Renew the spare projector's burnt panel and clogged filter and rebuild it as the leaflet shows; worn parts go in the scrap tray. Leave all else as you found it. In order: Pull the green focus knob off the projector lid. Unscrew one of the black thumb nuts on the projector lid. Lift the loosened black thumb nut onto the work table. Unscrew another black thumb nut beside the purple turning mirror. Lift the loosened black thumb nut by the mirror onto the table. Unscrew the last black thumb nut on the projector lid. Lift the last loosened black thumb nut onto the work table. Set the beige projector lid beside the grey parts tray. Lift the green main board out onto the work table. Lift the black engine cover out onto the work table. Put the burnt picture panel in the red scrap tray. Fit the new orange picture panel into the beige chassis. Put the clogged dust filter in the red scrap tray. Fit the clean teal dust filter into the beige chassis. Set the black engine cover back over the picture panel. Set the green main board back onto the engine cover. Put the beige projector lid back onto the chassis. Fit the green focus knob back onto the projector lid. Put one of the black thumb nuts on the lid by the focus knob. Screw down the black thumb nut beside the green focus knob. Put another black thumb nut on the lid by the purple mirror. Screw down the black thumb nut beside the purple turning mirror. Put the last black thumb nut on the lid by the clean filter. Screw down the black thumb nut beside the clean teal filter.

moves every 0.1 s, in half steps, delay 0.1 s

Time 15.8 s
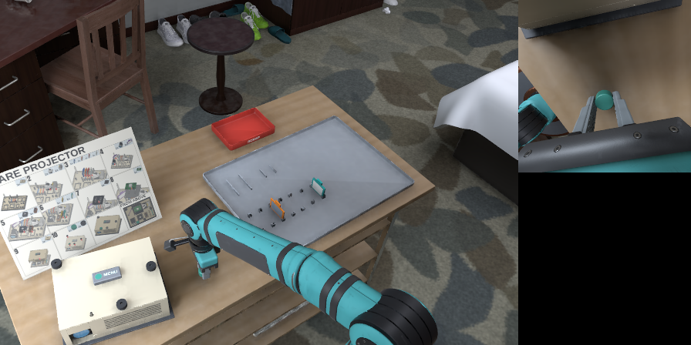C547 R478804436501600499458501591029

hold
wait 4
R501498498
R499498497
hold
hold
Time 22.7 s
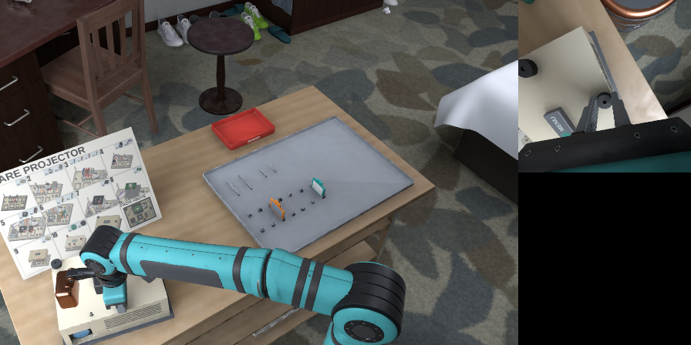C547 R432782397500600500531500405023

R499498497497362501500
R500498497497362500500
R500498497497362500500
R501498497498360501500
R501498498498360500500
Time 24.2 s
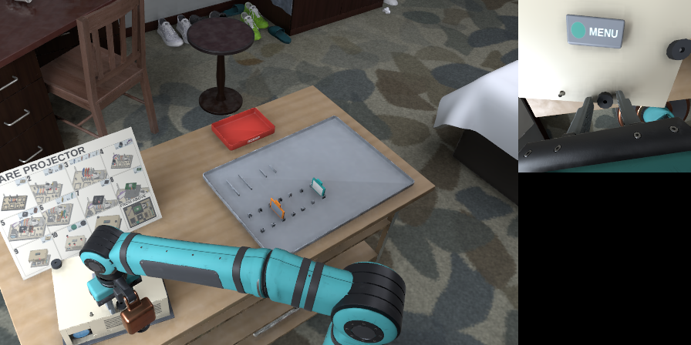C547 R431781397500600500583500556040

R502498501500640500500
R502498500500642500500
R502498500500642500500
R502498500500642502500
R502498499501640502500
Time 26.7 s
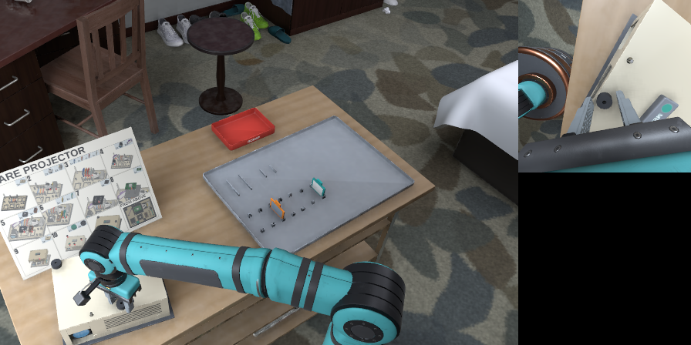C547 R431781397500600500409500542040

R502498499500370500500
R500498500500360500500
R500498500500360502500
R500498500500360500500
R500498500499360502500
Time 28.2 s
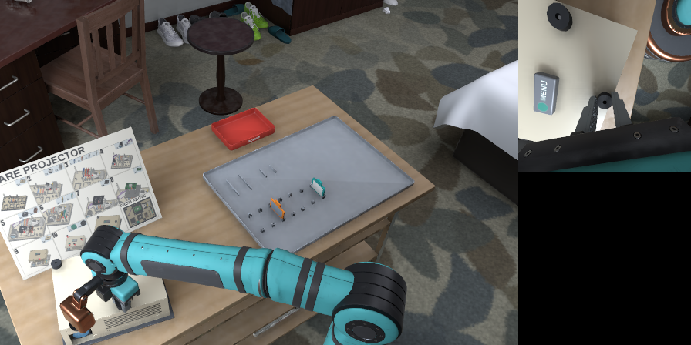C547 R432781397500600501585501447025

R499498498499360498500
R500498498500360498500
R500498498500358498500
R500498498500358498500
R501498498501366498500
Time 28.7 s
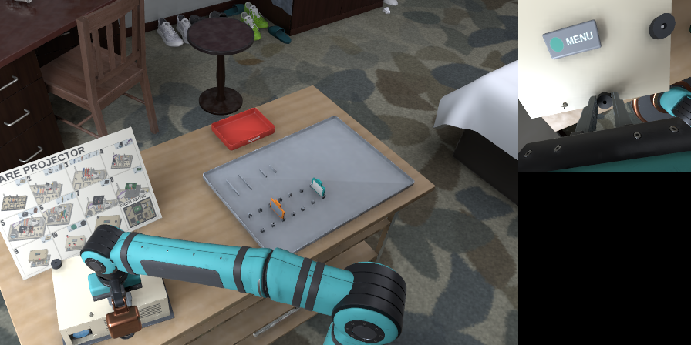C547 R432781397500600500589500547024

R501498498500406500500
R501498499500458500515
R502498499500530500500
R502498499500588500500
R502496499500626500500
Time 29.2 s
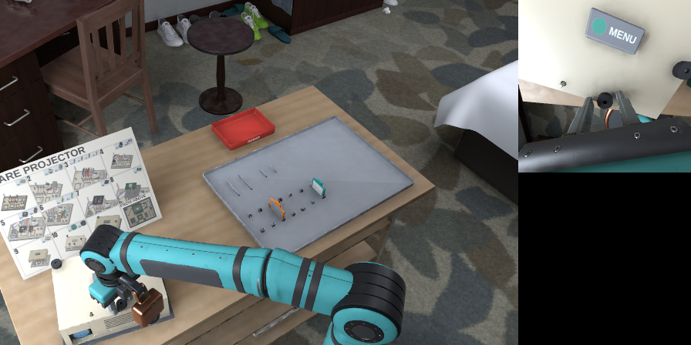C547 R431781397500600500564500577039

R501496499500638500500
R503498499500640500500
R503498499500642500500
R502498500500642500500
R502498500500642500500
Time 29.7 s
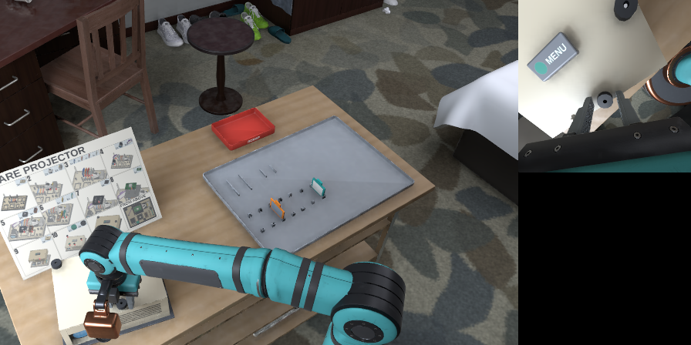C547 R431781397500600500599500486039

R502498500500640500500
R502498499501640502500
R503498500501640502500
R503498500502640501500
R503498499500640500500
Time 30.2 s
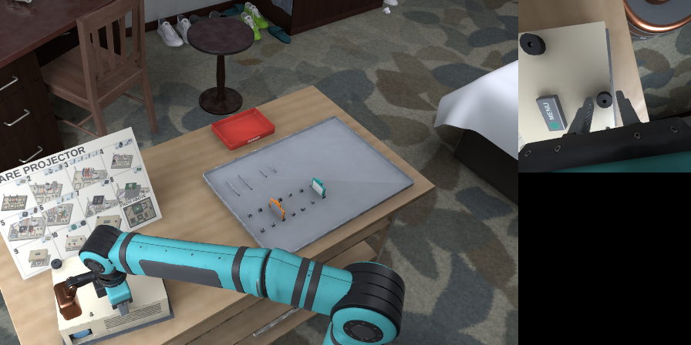C547 R431781397501600500538500407039

R502498499500640500500
R502496500500642500500
R502496500502642500500
R502496499503640501500
R502498499503640501500
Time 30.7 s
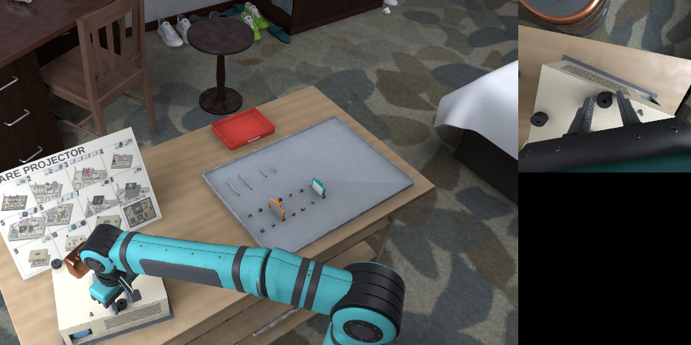C547 R432781397501600500439500421039

R501498499500640500500
R501498498500640500500
R500498500500640500500
R502498500500634500500
R502498500500596500500
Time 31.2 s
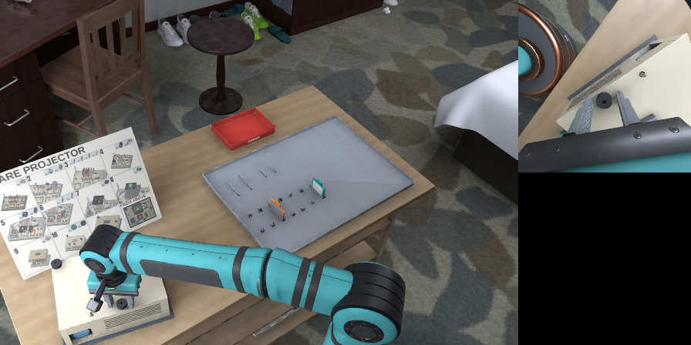C547 R431781397500600500401500512039

R502498500500542500472
R502498499500468500500
R502498499500412500500
R500498500500376500500
R500498500500362500500
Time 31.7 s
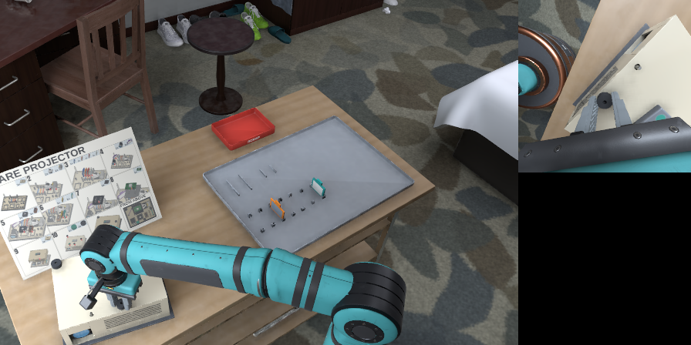C547 R432781397500600500401500513025

R500498500500358500500
R500498500500356500500
R500498500500358500500
R500498500500358500500
R500498500500358500500
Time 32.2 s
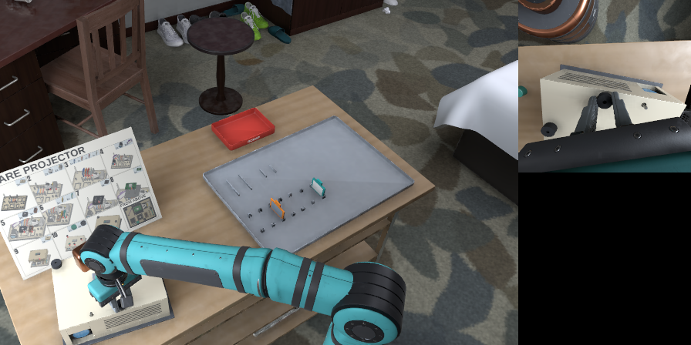C547 R432781397500600500438500421025

R500498500500358500500
R500498500500358500500
R500498500500358500500
R500498500500358500500
R498498499499358502500
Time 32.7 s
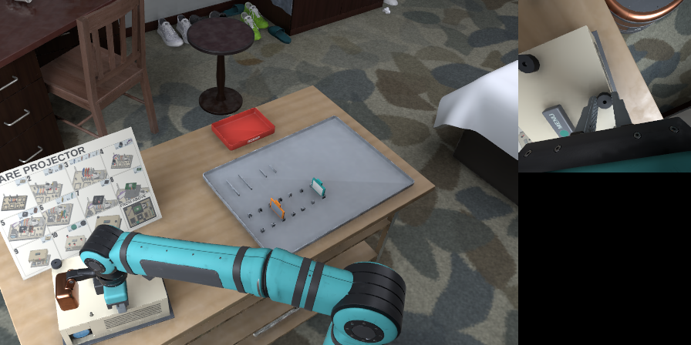C547 R432781397501600500537500407025

R499498497499358502500
R498498499499358502500
R499498498498358501500
R499498498498358501500
R499498498498356501500
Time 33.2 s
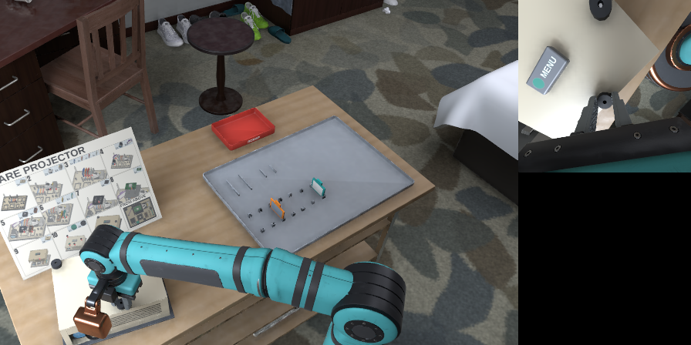C547 R432781397500600500599500485025

R500498498498356500500
R500498498498358500500
R501498498500366500500
R501498498500404500500
hold
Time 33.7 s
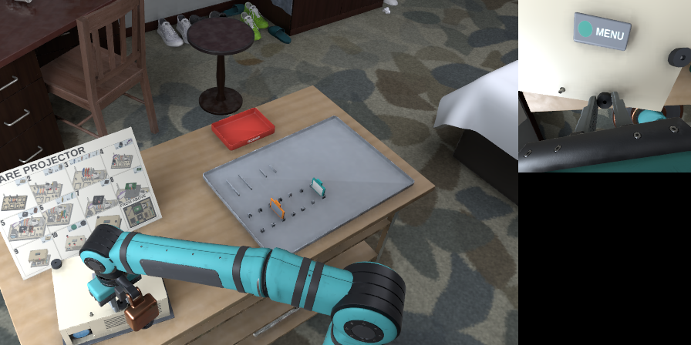C547 R432781397500600500565500576025

hold
hold
hold
R502498499500546500515
R502498499500592500500
R502498499500628500500
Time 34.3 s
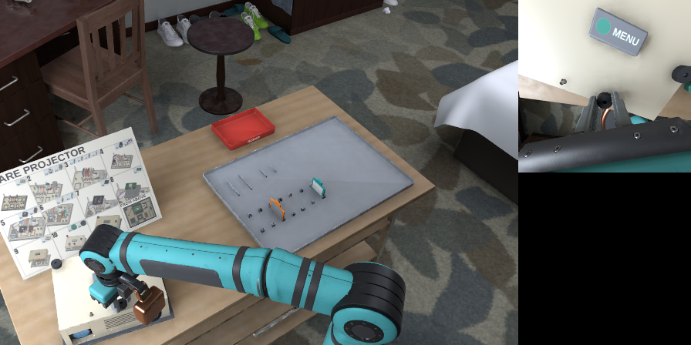C547 R431781397500600500558500582025

R501498499500638500500
R503498499500640500500
R503498499499640502500
R502498500500640502500
R502496500500642502500
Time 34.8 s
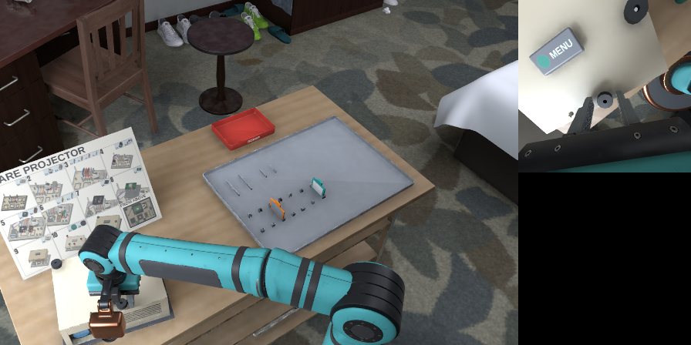C547 R431781397501600500600499497040

R502496500500642500500
R502498499500640500500
R502498499500640500500
R503498500502640501500
R503498499502642501500
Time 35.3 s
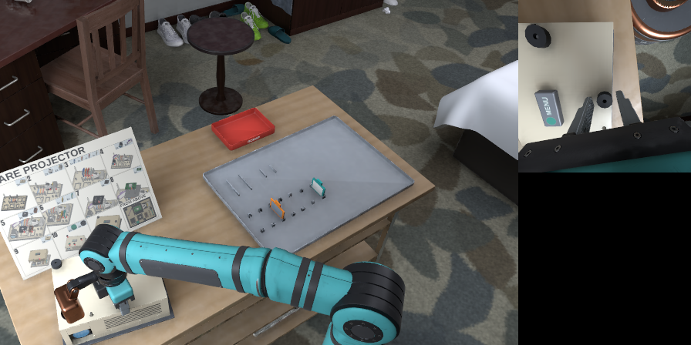C547 R431781397501600500548499412040

R502498499502640501500
R502498500500640500500
R502498500500640500500
R502498499500642500500
R502498499500640500500
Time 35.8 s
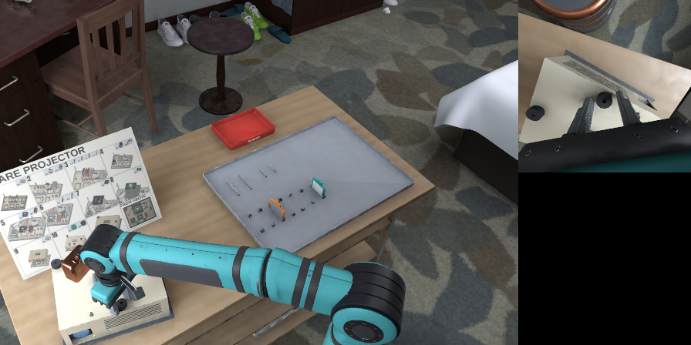C547 R432781397500600500448500415040

R501498499501640499500
R503498499501640498500
R502498501501642498500
R502496500500642500500
R502496500500640500500
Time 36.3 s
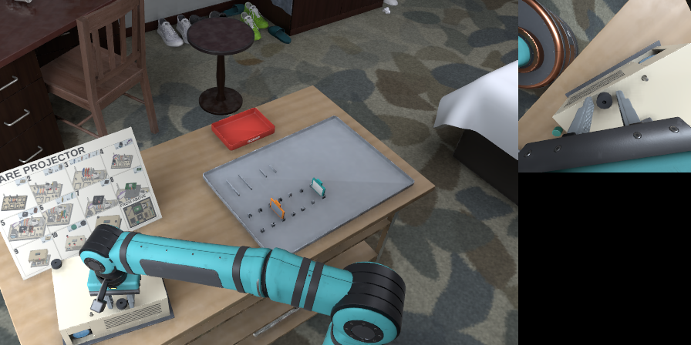C547 R432781397500600500400500502040

R502498500502632500500
R502498499502594499500
R502498499500542500472
R501498499500470500500
R501496499500412500500
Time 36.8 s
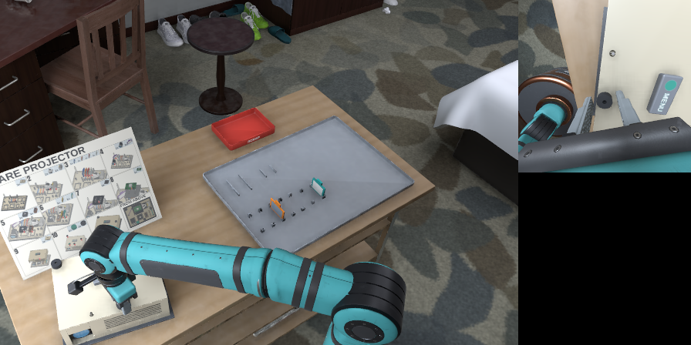C547 R432781397500600500433500574036

R501496499500374500500
R500496500500362500500
R500496500500358500500
R500496500500358500500
R500496500500360500500
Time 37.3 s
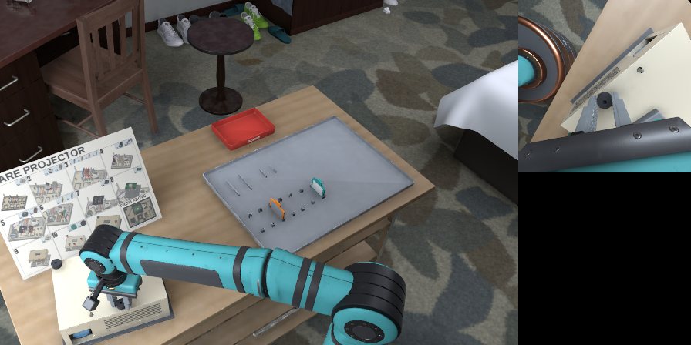C547 R432781397500600500400500503024

R500494500500360500500
R500494500500360500500
R500494500499358502500
R500494500499358501500
R500494500498360501500
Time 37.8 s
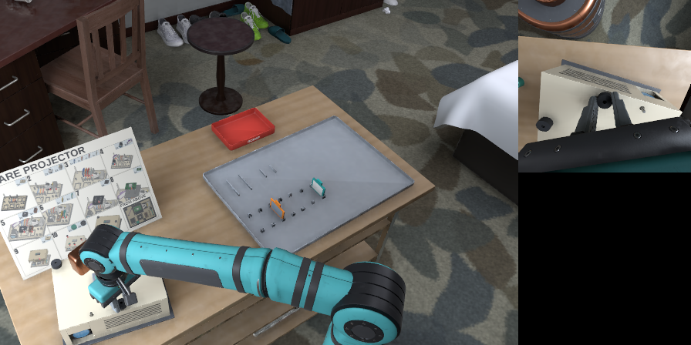C547 R432781397501600500447500415024

R500492500498360501500
R500492500498360502500
R500492500498358502500
R500492500498358501500
R501492498500360500500
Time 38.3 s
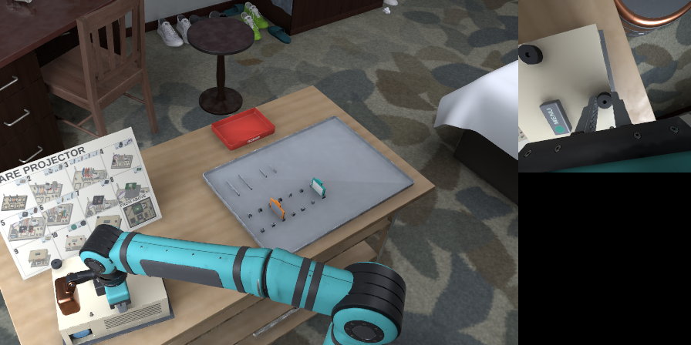C547 R432781397500600500547500412024

R500492497500360500500
R499490498500360500500
R499490498498358501500
R500490498498360500500
R500490498498360500500
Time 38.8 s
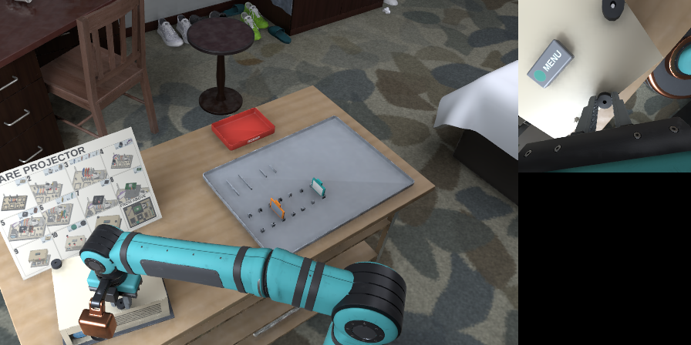C547 R432781397500600500600500496024

R500490498500360500500
R503490499500366500500
R500496500500404500500
hold
R500498500
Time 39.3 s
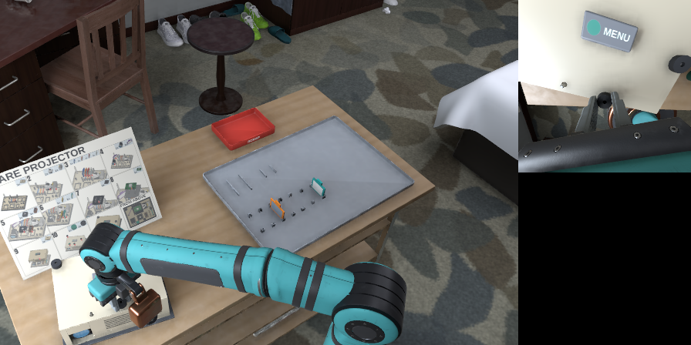C547 R432780397500600500559500581024

hold
hold
R502476499
R504452502500506500500
R513432517500532500500
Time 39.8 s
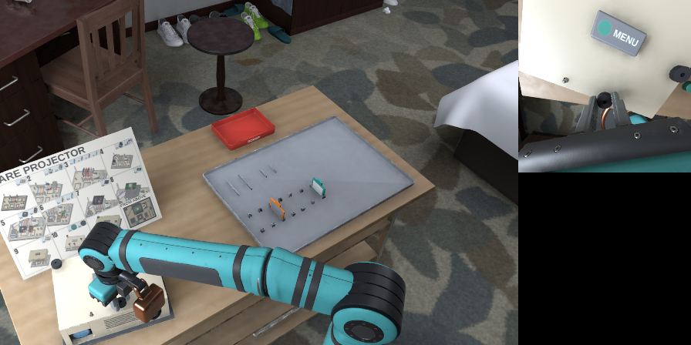C547 R431778397500600500554500584024

R526428533500564500500
R535444549500592500500
R540464558500606500500
R540484561501612498500
R540494561503614499500
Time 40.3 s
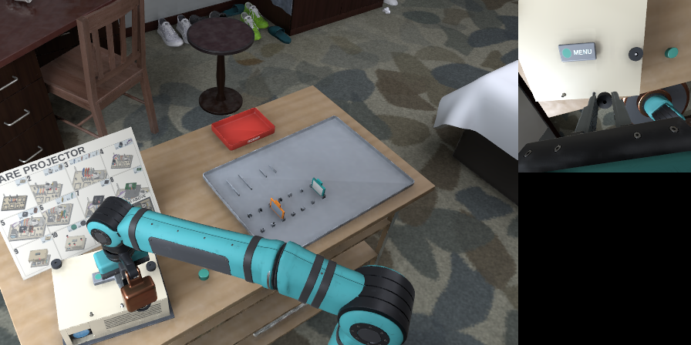C547 R437767405500600499590500544024

R540502561503614499500
R543504560502614500500
R542506559500614500500
R542506559500614500500
R540506561502614499500
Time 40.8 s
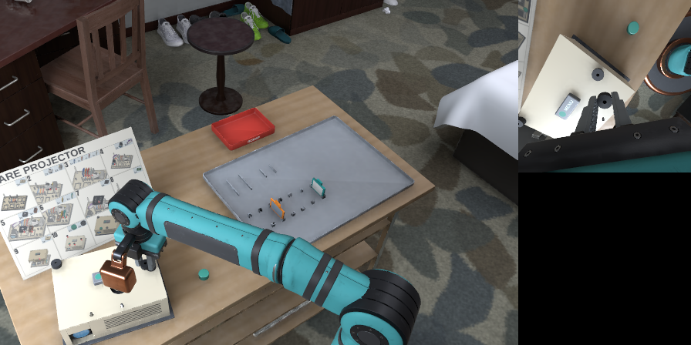C547 R445767418500600499592499462024

R540506560502614499500
R540506560503614500500
R541508558501614501500
R542508559503614499500
R541510560501614498500
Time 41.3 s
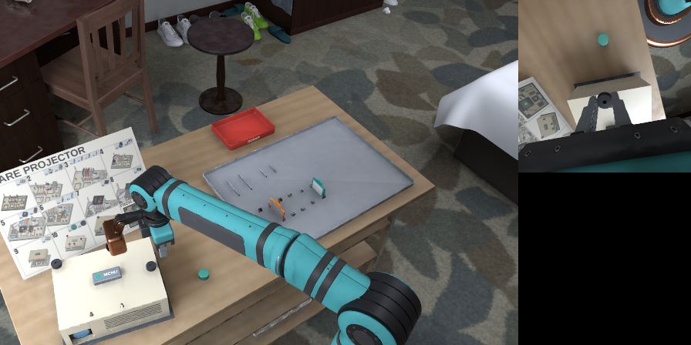C547 R453769431500600499533499405024

R541516560500614498500
R542526559502612500500
R540550559502610500500
R537576554502602499500
R526606539502576499500
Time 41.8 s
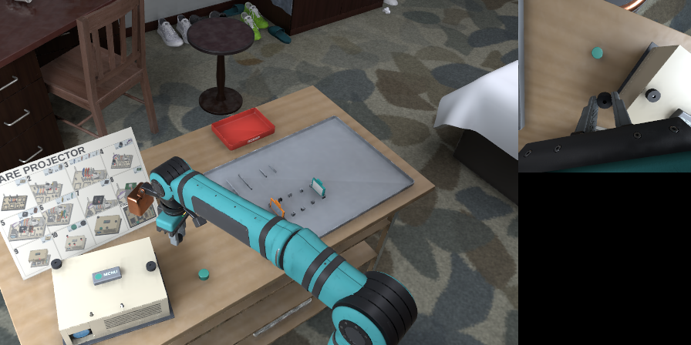C547 R462776444500600499452499412024

R517622522502546499500
R509626508
R504616502
R501588499
R501558499
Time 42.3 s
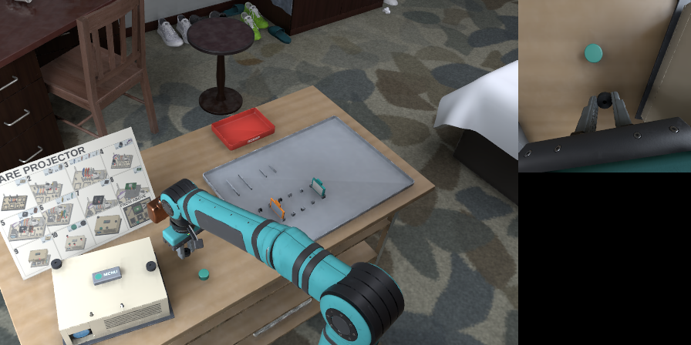C547 R465801449500600500429500429024

R503528497
hold
hold
hold
R501500499500502500516
hold
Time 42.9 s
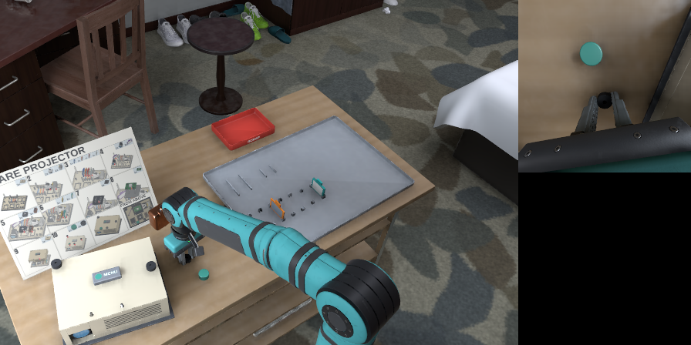C547 R465806449500600500430500429024

hold
hold
R501480499
R501446499
R494410497500498500500
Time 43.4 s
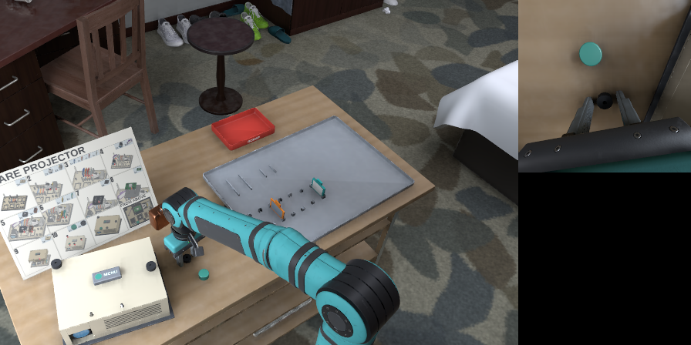C547 R465806449500600500429500430040

R482384493500494500500
R459382487500490500500
R431392478500484500500
R406414471500478500500
R387438465500472500500
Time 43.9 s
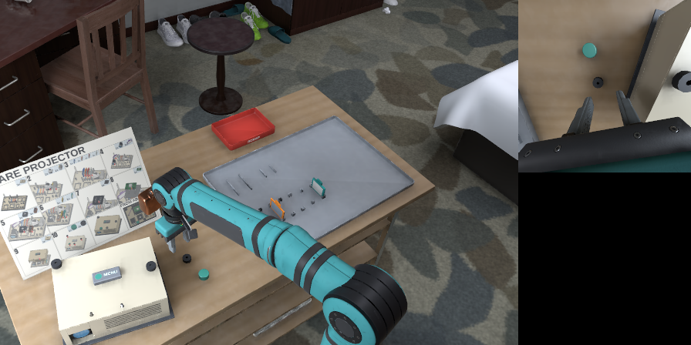C547 R459785447500600500433500426040

R375456462500470500500
R371466458498468501500
R369470458498468501500
R369472458498468501500
R369472460498468501500
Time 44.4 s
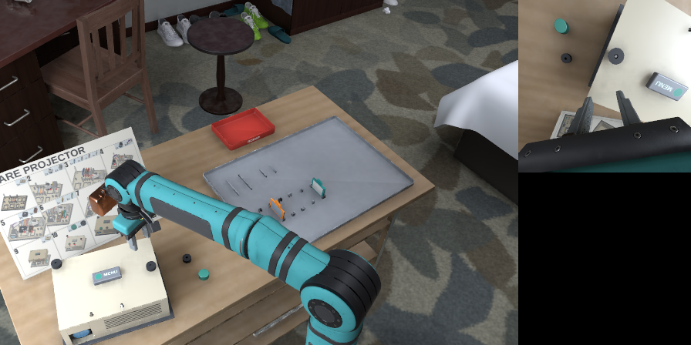C547 R434774439501600500450500413040

R369472459498468501500
R369472459500468500500
R370472459500468500500
R370480460501468502500
R372496460499470502500
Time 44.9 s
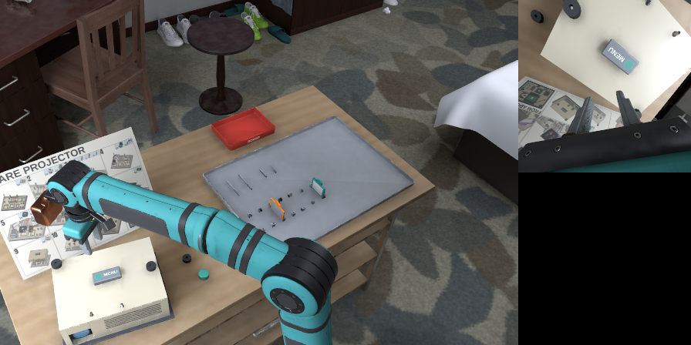C547 R406768431501600500472501404040

R391520465499474502500
R424550476498482500500
R460556488
R487540496
R498514498500498502500
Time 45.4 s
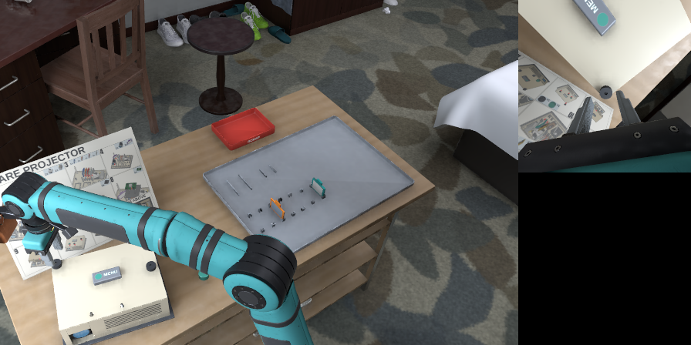C547 R385774425501600500489500401040

hold
R502498500
hold
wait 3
R504496502
hold
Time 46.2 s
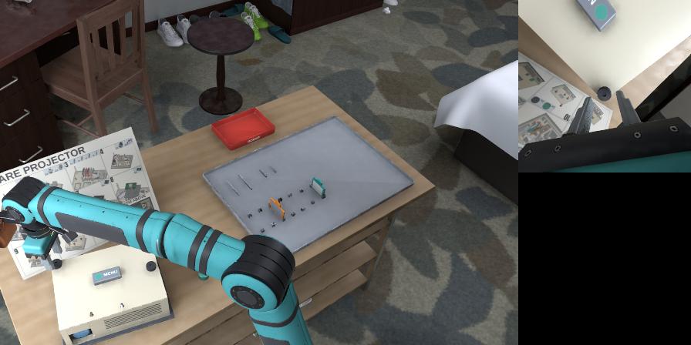C547 R384776424500600500490500401040

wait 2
R502498500
hold
R502502500
R502520500
R502536500
R502536500
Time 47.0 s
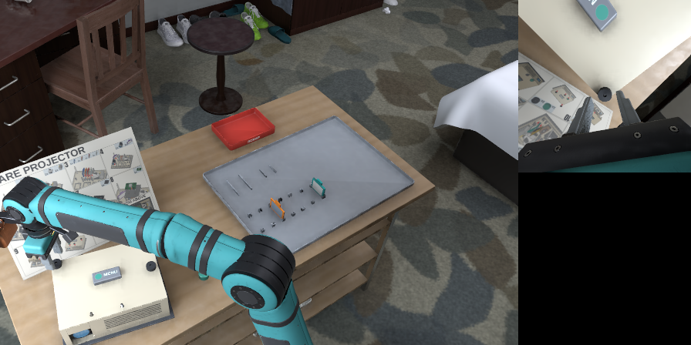C547 R384777425500600500490500401040

hold
hold
hold
R502498500500500500472
hold
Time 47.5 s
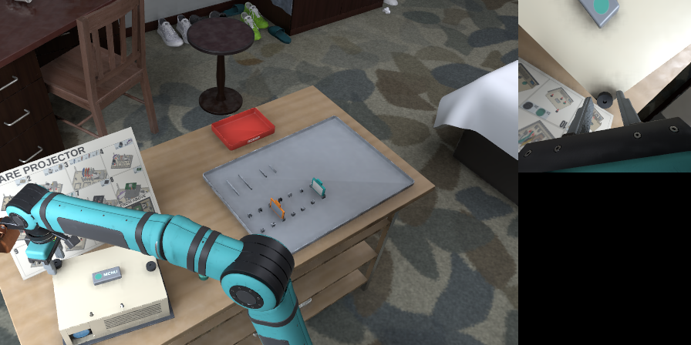C547 R384782424500600500490500401040

hold
hold
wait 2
R502498500500460500500
R502498500500418500500
R502498500500384500500
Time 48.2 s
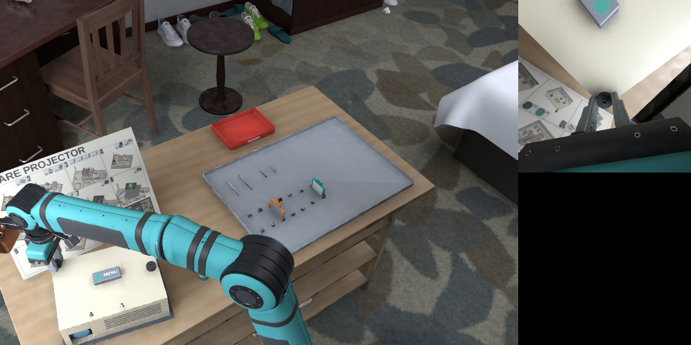C547 R384782424501600500494500400024

R502498500500376500500
R504498501499374502500
R504498502499374502500
R503498502500374500500
R501498501499374499500
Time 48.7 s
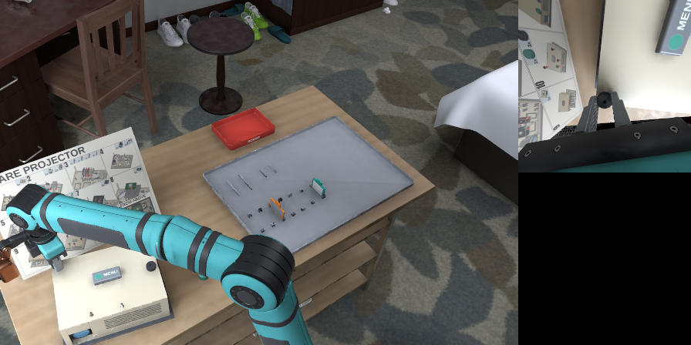C547 R384782424500600500574500432023

R501498502499374498500
R501498502500374500500
R502498502500374500500
R502498502500374500500
R502498502500374500500
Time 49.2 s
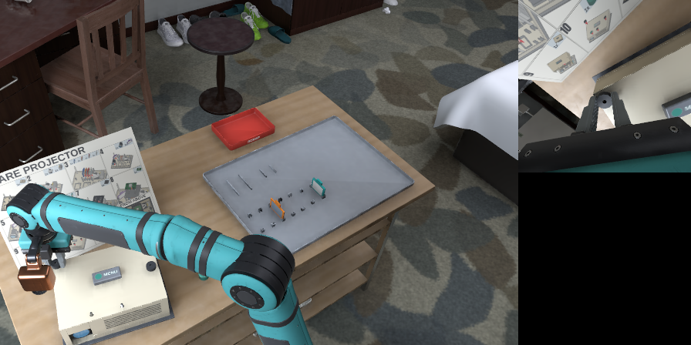C547 R384782424500600500598500519023

R501498503500380500500
R501498503500416500500
R501498501500464500517
R501498502500532500500
R501498502502588499500
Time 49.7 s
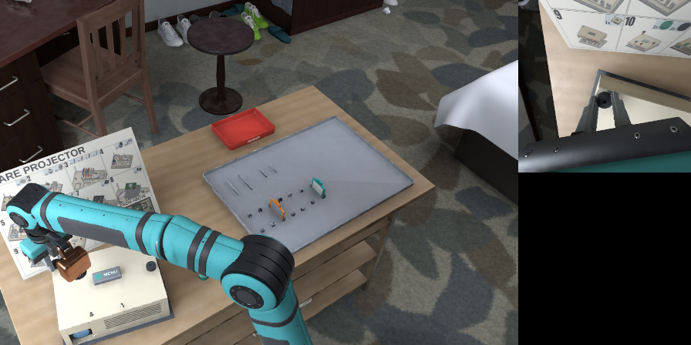C547 R384782424500600499560500580023

R503496500502626499500
R501496499501638501500
R503496499502640501500
R502498501499640502500
R502498500500642500500
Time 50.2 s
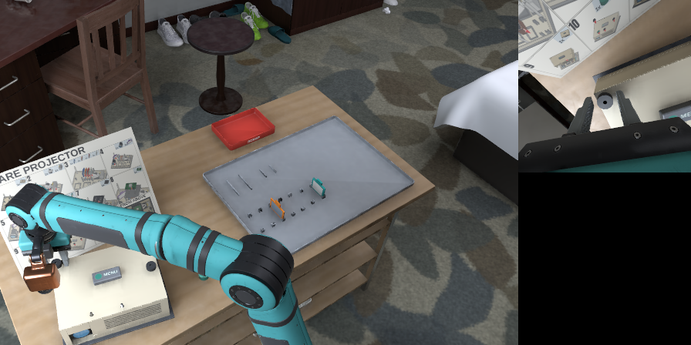C547 R384782425501600500599499511040

R502498500500642500500
R502496499500642500500
R504496500501632502500
R503496500501594501500
R503498500502542501472
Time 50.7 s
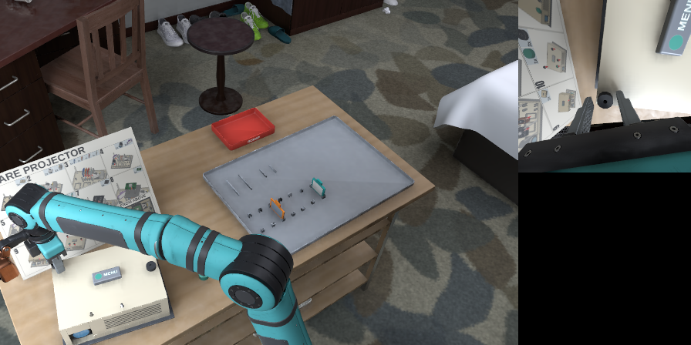C547 R384782425501600500560499420040

R503498499500470500500
R503498499500412500500
R502498501499374502500
R502498501499362502500
R503498500500358500500
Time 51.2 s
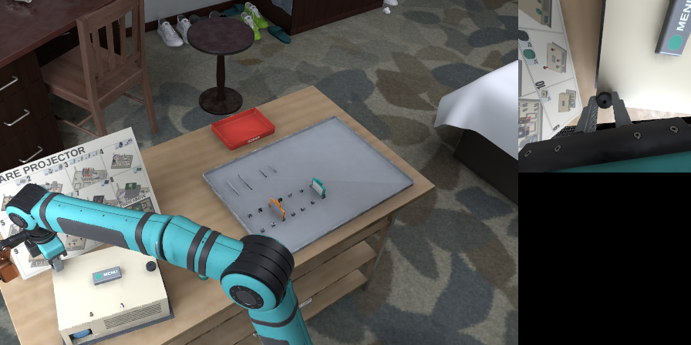C547 R384782424500600500574500433025

R503498501500358500500
R503498501500358500500
R502498500500360500500
R502498500500360500500
R502498501500368500500
